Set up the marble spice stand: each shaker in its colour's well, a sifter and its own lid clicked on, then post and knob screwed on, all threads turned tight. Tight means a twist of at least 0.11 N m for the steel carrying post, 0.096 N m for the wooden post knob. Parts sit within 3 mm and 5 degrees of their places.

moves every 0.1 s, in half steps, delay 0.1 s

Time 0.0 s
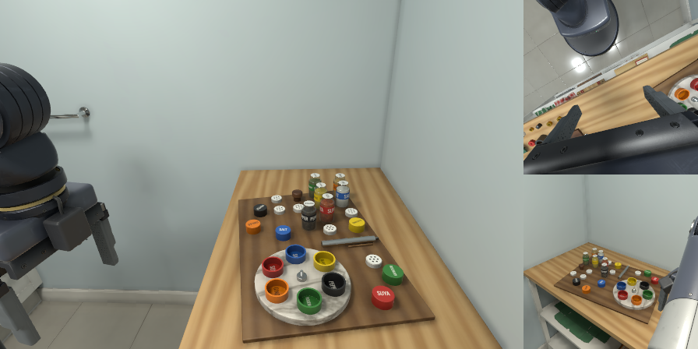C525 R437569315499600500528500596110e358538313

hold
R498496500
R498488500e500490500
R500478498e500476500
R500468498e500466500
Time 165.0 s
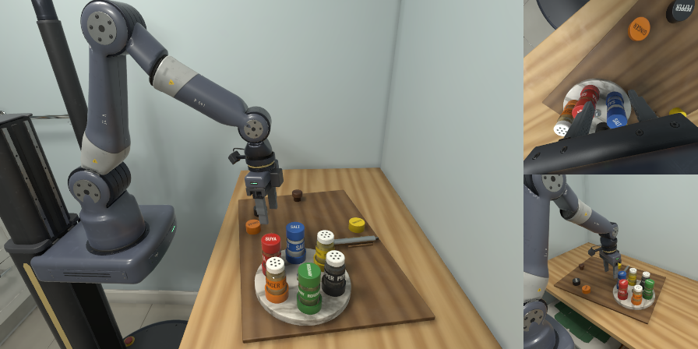C525 R495603410507600497536500593061e424491416

R454506602504500504500
R462518589504500504500
R469534569503500506500
R480556544
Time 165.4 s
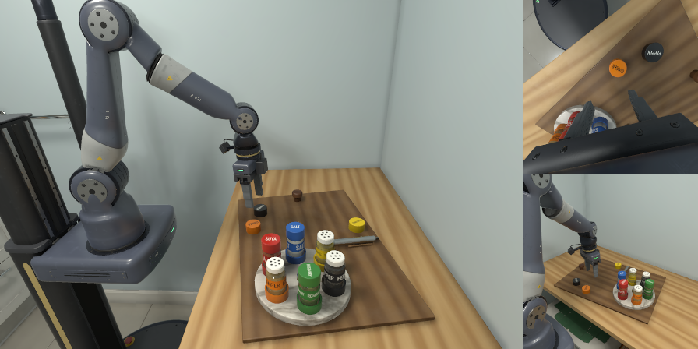C525 R486606431504600498536501593061e423491422

R490576519504500504500
R497576506
R500558500502500502500
R498534500
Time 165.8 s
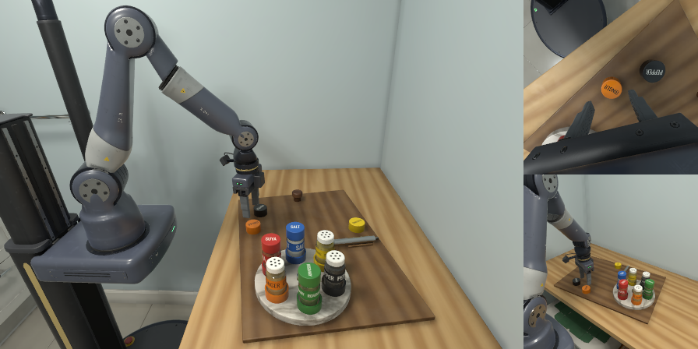C525 R485621436501600499536500593061e434496425

R498512498
R498502498
hold
hold
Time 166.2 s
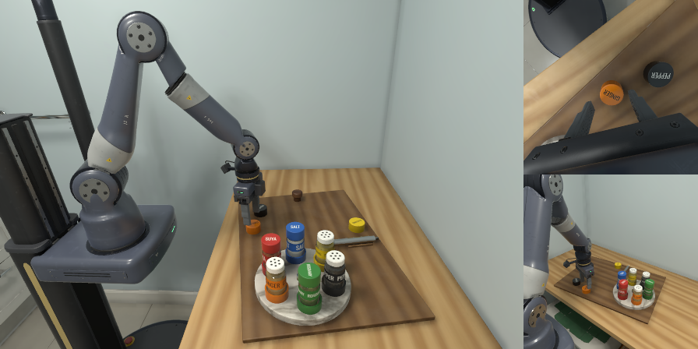C525 R485624436500600500536500593061e436496426

hold
hold
R500500498
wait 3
R500512500
R500524502
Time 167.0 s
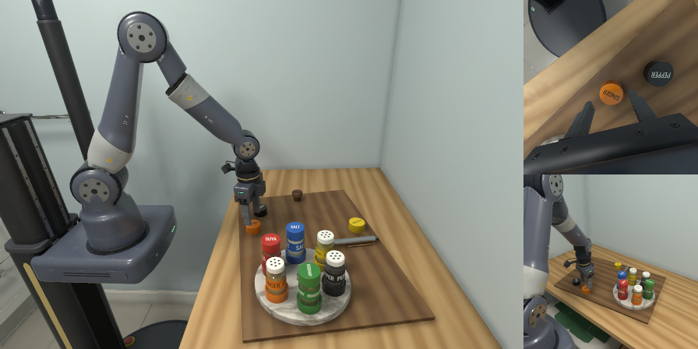C525 R485624436500600500536500593061e437497426

R500534502
R498538500
R498532498
R498524498
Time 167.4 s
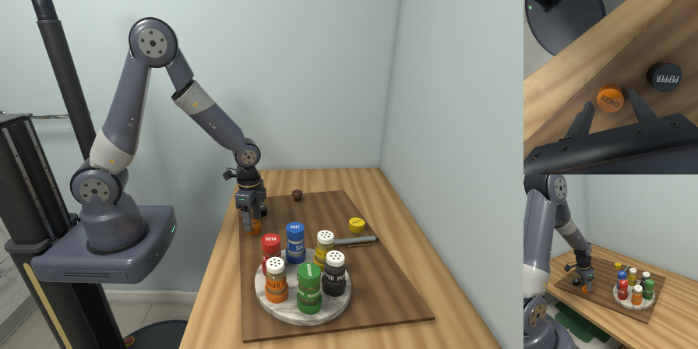C525 R485632436500600500536500593061e442501427

hold
R498502500
hold
hold
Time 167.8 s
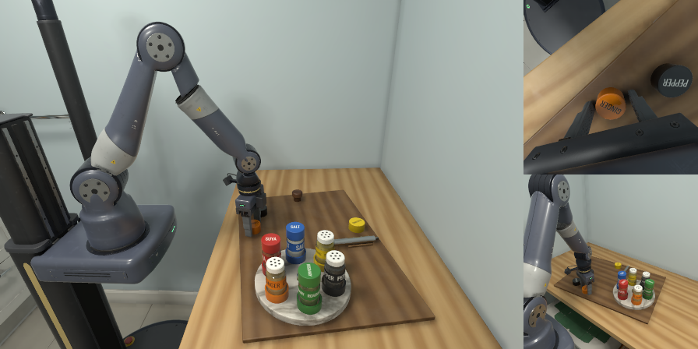C525 R485634436500600500536500593061e444502428

R500498498500500500470
hold
hold
hold
R498500500
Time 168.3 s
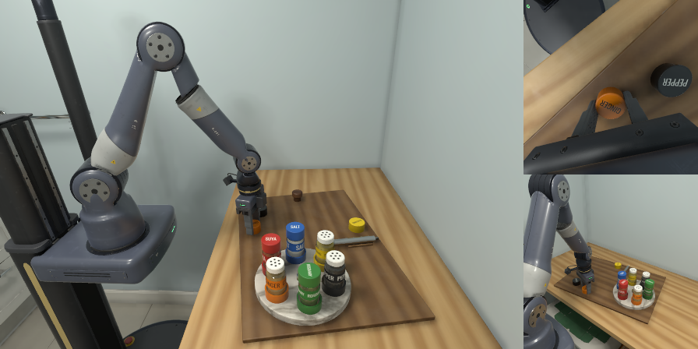C525 R485634436500600499536500593045e444502428

hold
R498496500
R498480498
R498458498
R498430498
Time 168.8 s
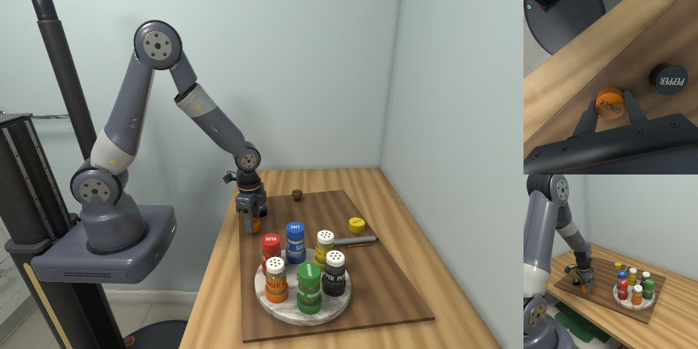C525 R485630436500600499536500593044e440499427

R500408496
R501402486
R503408468
R509428443
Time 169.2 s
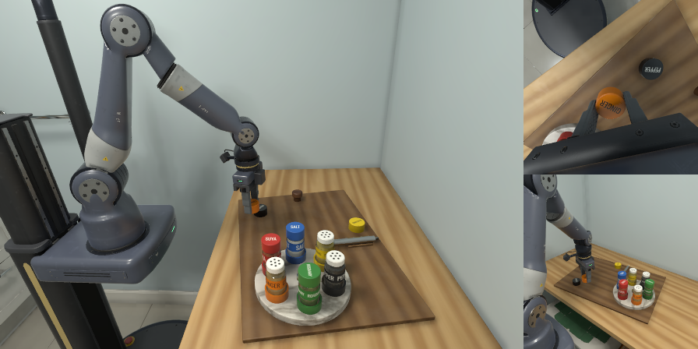C525 R485610433501600500536500593044e426492422

R516452419
R521476406
R522488398
R522494392
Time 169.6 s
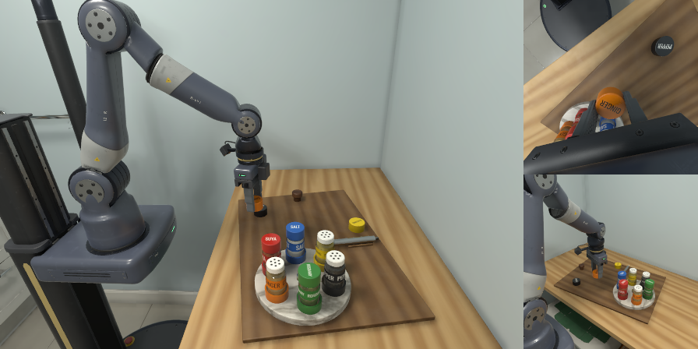C525 R490603414500600500536500593044e424491416

R522496390
R522496392
R522496394
R522494392
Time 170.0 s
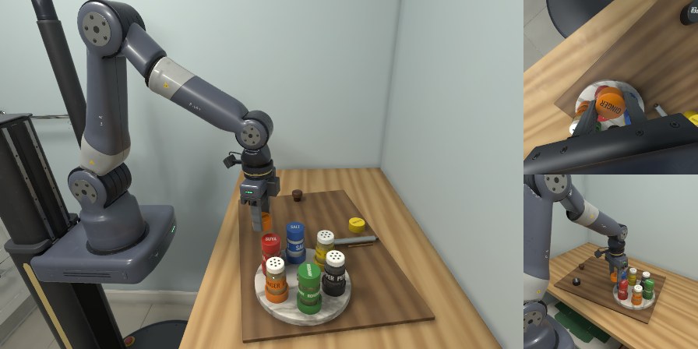C525 R494602390500600501536499593044e428493407

R522494394
R519496407
R515500427
R508512457
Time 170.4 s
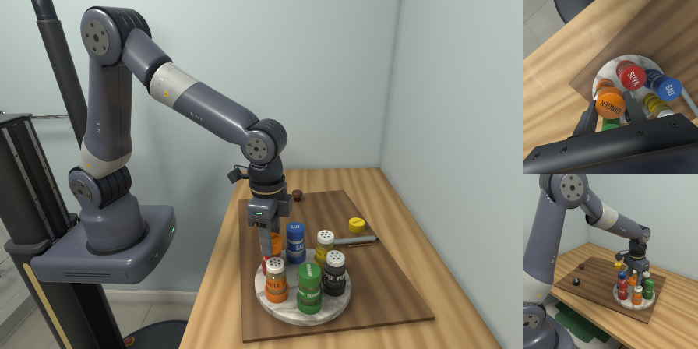C525 R499602371500600501536499593044e433497399

R504522482
R500518496
hold
hold
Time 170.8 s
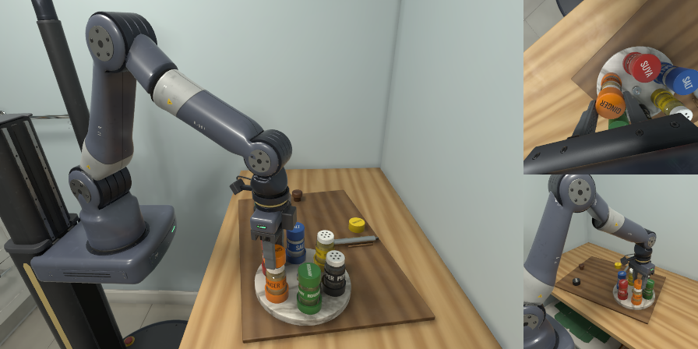C525 R499605368500600500536500593044e435498397

hold
hold
hold
R498498502
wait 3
R500506500
R500510502
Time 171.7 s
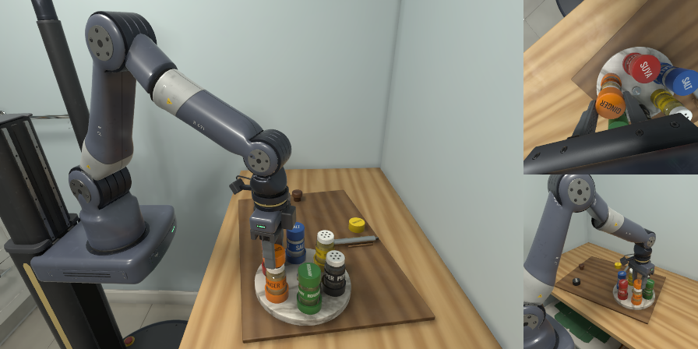C525 R499605368500600500536500593044e435498397

R500514502
R500516500
R498522500
R498526500
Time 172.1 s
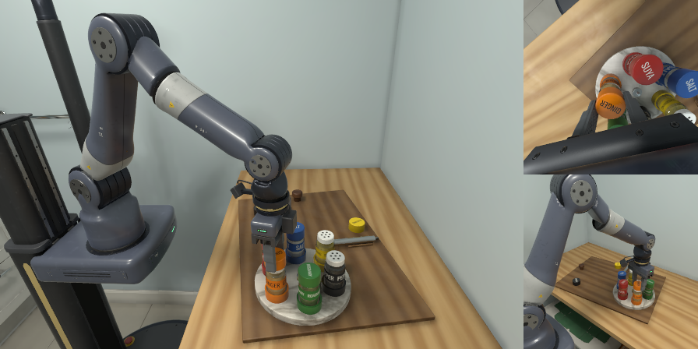C525 R500609369500600500536500593044e437499396

R498528500
R498530500
R498528500
R498530500
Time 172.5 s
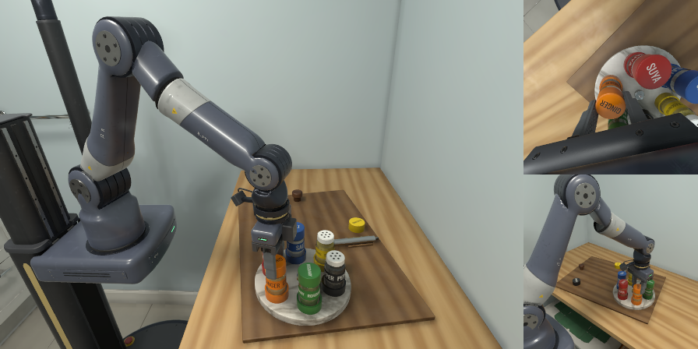C525 R499612368501600500536500593044e439500396

R498518502
R498504502500500502500
R498502502
hold
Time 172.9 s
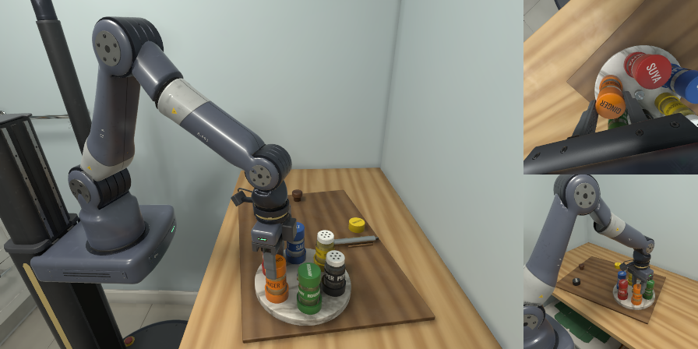C525 R500612368500600500536500593044e438500396

hold
R498500500500500500500
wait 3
R498500500500500500517
hold
R500498500
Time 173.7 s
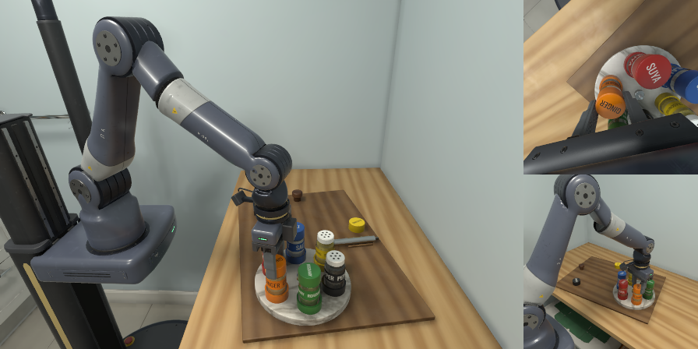C525 R499612368501600500536500593053e438500396

hold
R498492500
R498476500
R500456502
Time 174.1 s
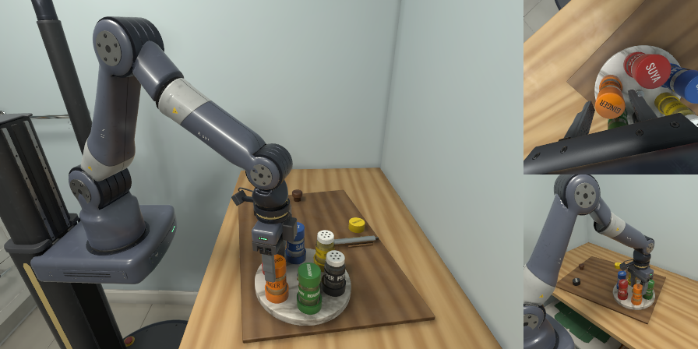C525 R499611368500600500536500593061e437499396

R503440508
R514442517
R529462531
R546488546
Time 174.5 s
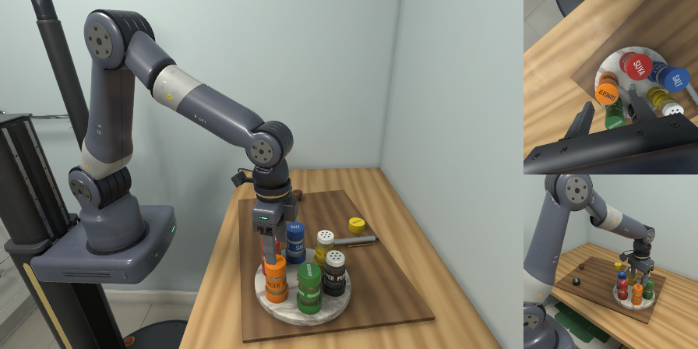C525 R502599371501600499536500593061e435497400

R562504564
R571512575
R575514577502500500500
R575514577
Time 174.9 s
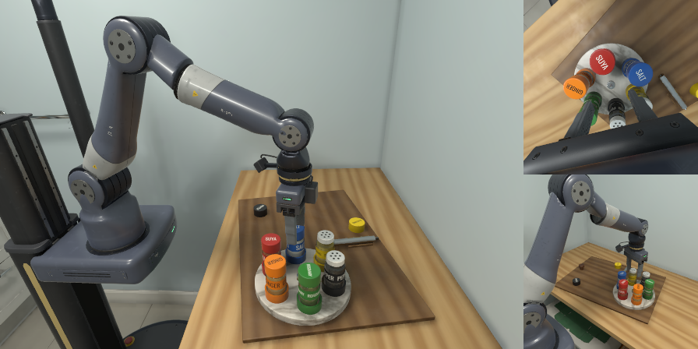C525 R516600385500600499536501593061e445503405

R575514575
R573514575
R573512575
R573512575
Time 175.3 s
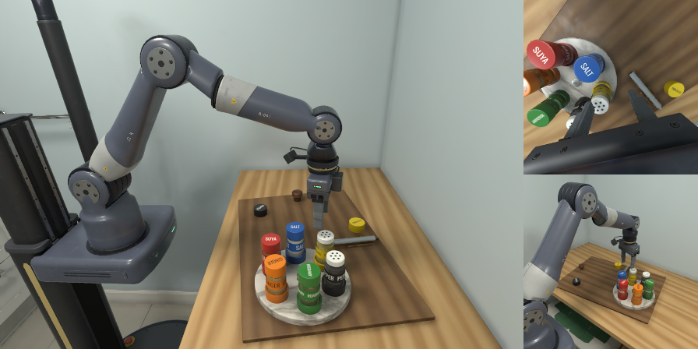C525 R533604402500600500536500593061e457512411

R573514575
R571512575
R573512575
R570516573
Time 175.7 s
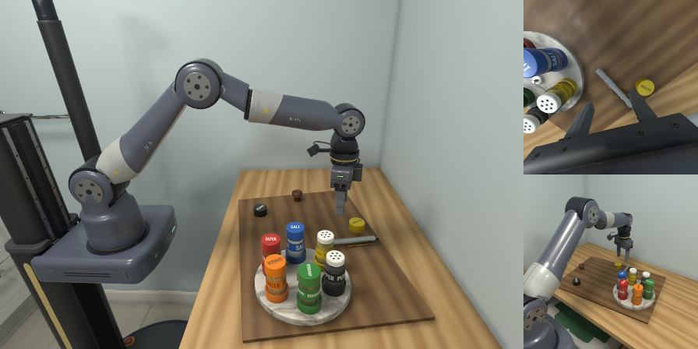C525 R550607419499600500536500593061e470528419

R559524560
R544534544
R526554525
R511562509
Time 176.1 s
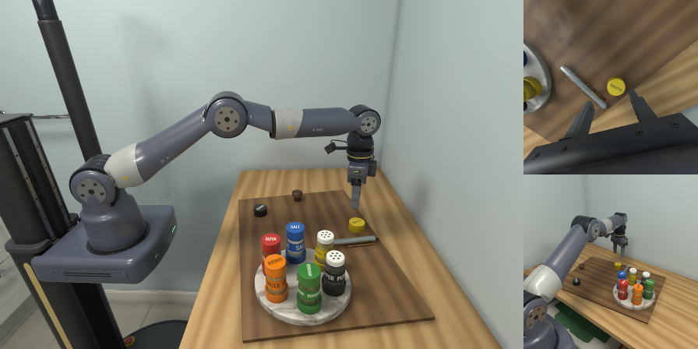C525 R561614431499600500536501593061e478546424

R502552500
R498534498
hold
R498502500
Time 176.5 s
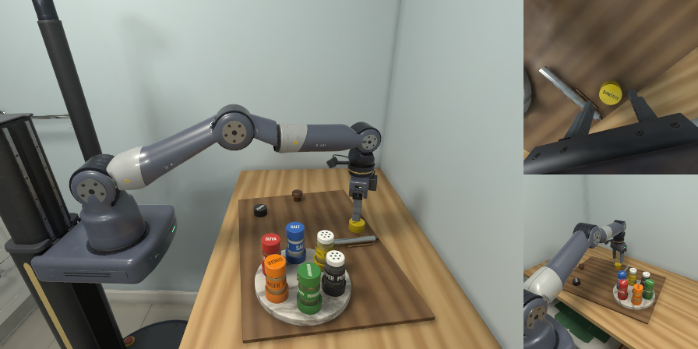C525 R562624431500600500536500593061e479549424

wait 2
R498498498
hold
R498508498
R500522496
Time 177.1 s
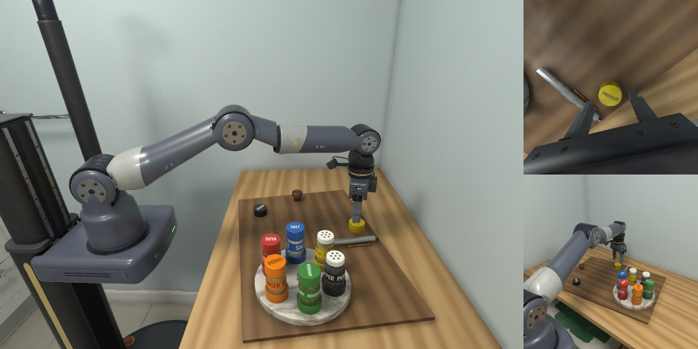C525 R562624432500600500536500593061e479549424

R500532496
R498536498
R498532500
R498526500
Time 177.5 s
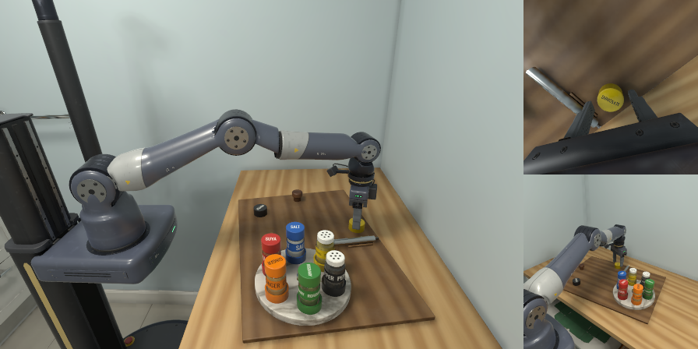C525 R562632431500600500536500593061e480553424

R498514500
hold
R498498498
hold
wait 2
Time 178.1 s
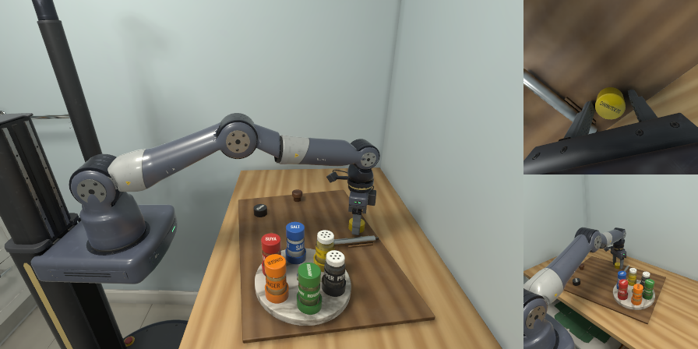C525 R563635431500600500536500593061e481554424

hold
R496496498
hold
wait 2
R498500498500500500470
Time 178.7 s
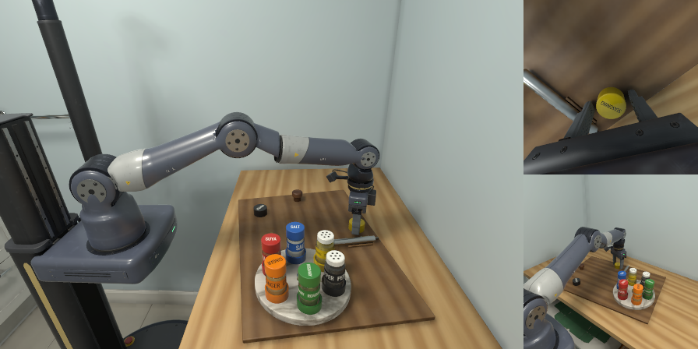C525 R562634431500600500536500593061e481554424

hold
hold
hold
hold
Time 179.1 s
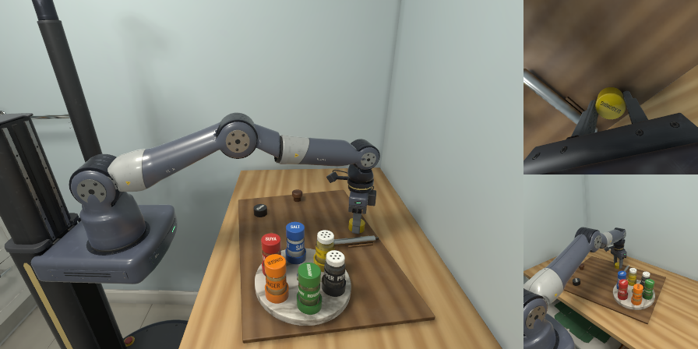C525 R562635431500600500536500593045e481554424

hold
R496490500
R494472497
R491452489
R480434474
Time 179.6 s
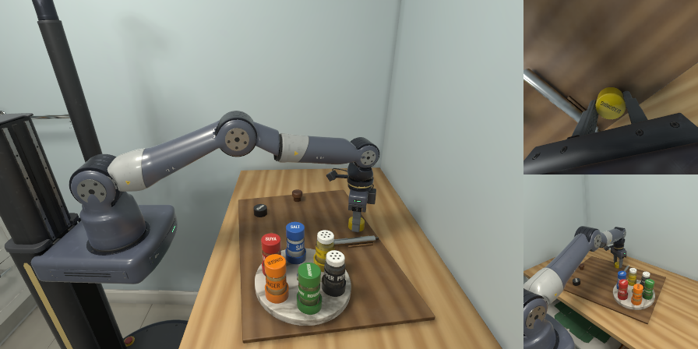C525 R562631431500600500536500593044e479550424

R466426457
R451434441
R443442426
R439448422
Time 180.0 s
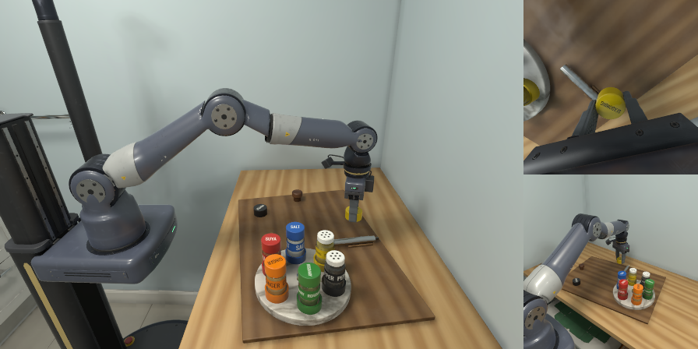C525 R554617420500600500536500593044e471530417

R439452424
R439452424
R441452424
R443454426
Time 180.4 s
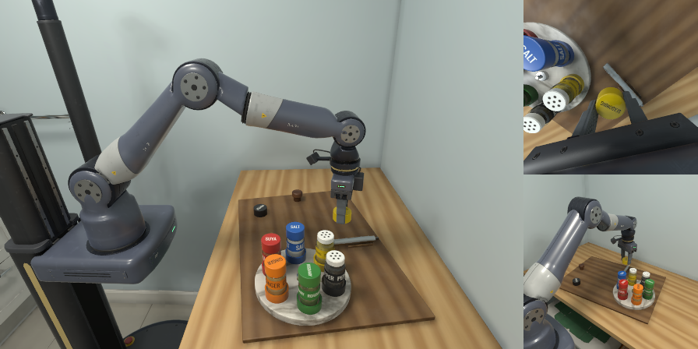C525 R541606404500600500536500593044e460516410

R448464435
R458484450
R469504463
R484520480
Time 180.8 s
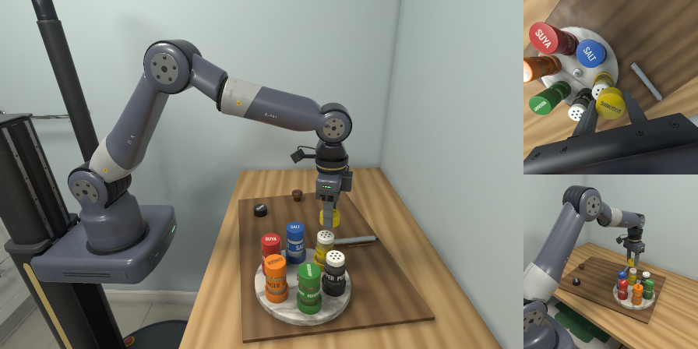C525 R531601391500600500536500593044e454510405

R493524491
R496516498
hold
hold
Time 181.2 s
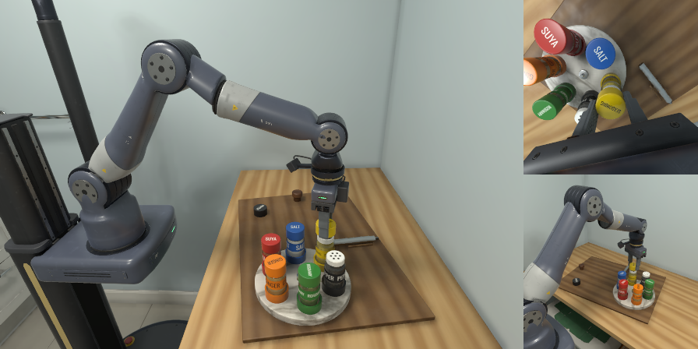C525 R530605389500600500536500593044e454510404

R500504500
R500510502
R498514502
R496516500
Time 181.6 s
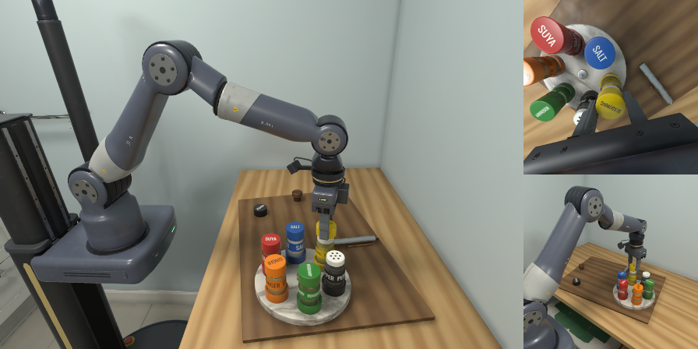C525 R530607390500600500536500593044e455511404

R498520498
R498526498
R498530500
R498528500
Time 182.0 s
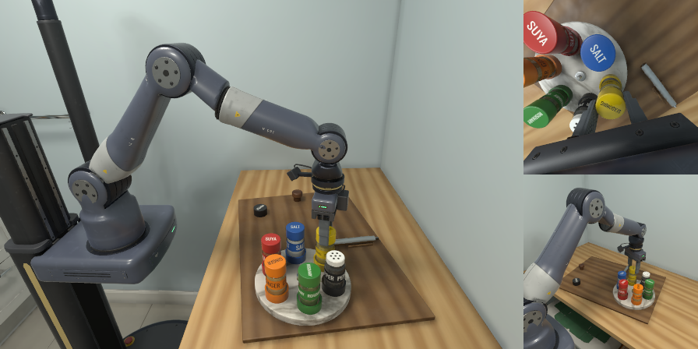C525 R530612389500600500536500593044e457513404

R498526500
R498528500
R498516500
R498504500
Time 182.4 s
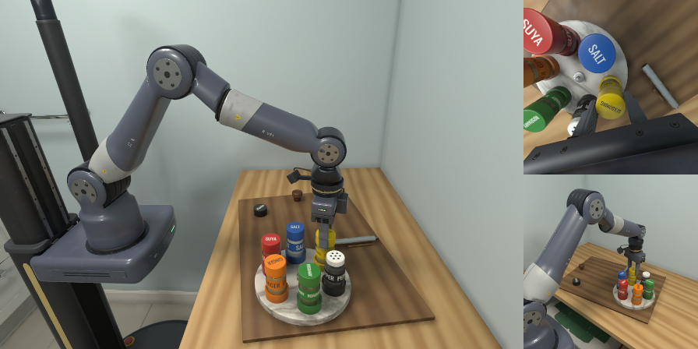C525 R530612390500600500536500593044e457513404

R498500500
hold
hold
R498500500500500500517
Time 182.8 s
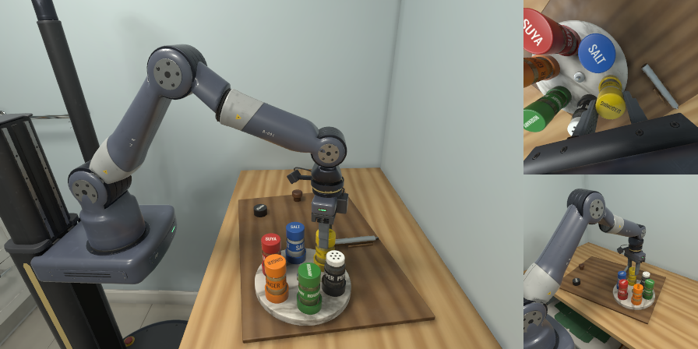C525 R530612390500600500536500593044e457513404

hold
hold
hold
hold
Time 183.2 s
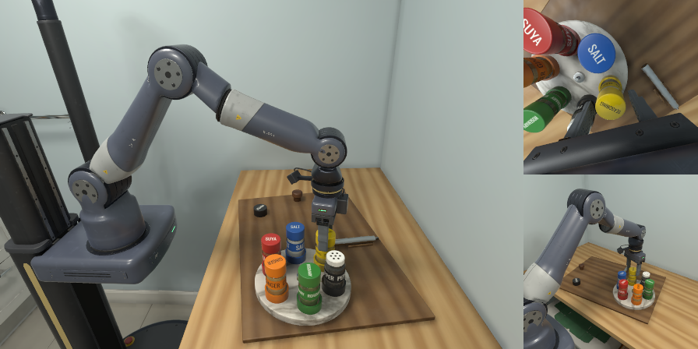C525 R530612390500600500536500593061e457513404

hold
R498486498
R498468498
R496450504
R491438509
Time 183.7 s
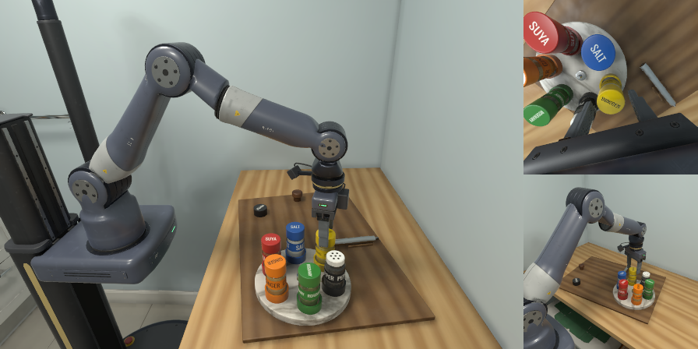C525 R530606390500600500536500593061e455511405

R484446523
R472472542
R460496565
R450510582
